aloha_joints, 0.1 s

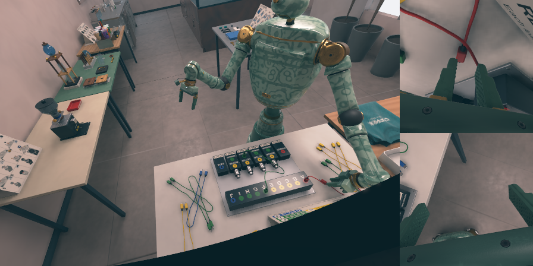R joints 38 4 8 101 123 148 112, 541 -309 309, 42 0 -91, 0 -100 0, 110. L joints 20 36 25 42 87 -125 -93, 319 525 46, -4 -51 -86, 100 -5 -1, 26. Torso joints 485. Base. Camera 1033 443 985, -40 -55 -73, -71 69 -13
[0.353, 0.633, 0.430, 0.729, 1.523, -2.173, -1.621, 0.23, 0.669, 0.073, 0.146, 1.756, 2.140, 2.578, 1.950, 1.00, 0.485, 0.000, 0.000, 0.000]

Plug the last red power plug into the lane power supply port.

[0.331, 0.622, 0.435, 0.754, 1.527, -2.171, -1.614, 0.23, 0.669, 0.073, 0.147, 1.756, 2.140, 2.578, 1.950, 1.00, 0.485, 0.000, 0.000, 0.000]
